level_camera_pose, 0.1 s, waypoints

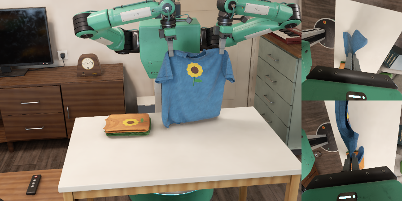R 77 442 1569, 7 100 1, 8 1 -100, 4. L 306 444 1590, -8 100 0, 8 0 -100, 3. Base. Camera 1586, -1 39 92, 100 3 0
R519610642507600501508501400004 L576611647492600500508500400003 B500500500

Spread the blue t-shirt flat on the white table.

R519618632507600501508500400006 L576619637493600499508500400004 B501499500
